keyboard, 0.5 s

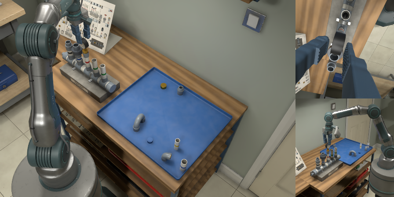R -313 903 1085, 0 100 0, -65 0 -76, 32. Base. Camera 1209, 1 78 63, 100 -1 0

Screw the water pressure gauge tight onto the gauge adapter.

> d2 f26 w2 x3
